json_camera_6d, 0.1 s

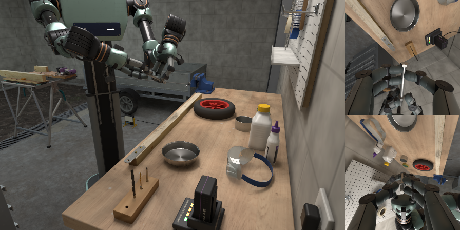R -94 -149 794, 78 29 56, -59 3 80, 8, tips 0 -16 146, 12 8 147, -12 9 147. L -47 -123 830, -24 95 -18, 60 0 -80, 1, tips 0 11 129, 12 -6 130, -12 -7 129. Camera 1390, 0 -92 -38
{"right": {"position": [-0.094, -0.149, 0.794], "rotation": [-0.214, 0.958, -0.192, -0.593, 0.029, 0.805], "gripper": 0.008, "thumb": [0.000, -0.016, 0.146], "index": [0.012, 0.008, 0.147], "middle": [-0.012, 0.009, 0.147]}, "left": {"position": [-0.047, -0.123, 0.830], "rotation": [0.761, 0.301, 0.574, 0.601, 0.005, -0.799], "gripper": 0.001, "thumb": [0.000, 0.011, 0.129], "index": [0.012, -0.006, 0.130], "middle": [-0.012, -0.007, 0.129]}}

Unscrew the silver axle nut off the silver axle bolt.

{"right": {"position": [-0.094, -0.149, 0.795], "rotation": [-0.139, 0.948, -0.286, -0.614, 0.144, 0.776], "gripper": 0.000, "thumb": [0.000, -0.010, 0.144], "index": [0.012, 0.006, 0.145], "middle": [-0.012, 0.002, 0.145]}, "left": {"position": [-0.047, -0.123, 0.830], "rotation": [0.762, 0.301, 0.574, 0.601, 0.005, -0.799], "gripper": 0.000, "thumb": [0.000, -0.003, 0.119], "index": [0.012, 0.005, 0.122], "middle": [-0.012, 0.006, 0.121]}}
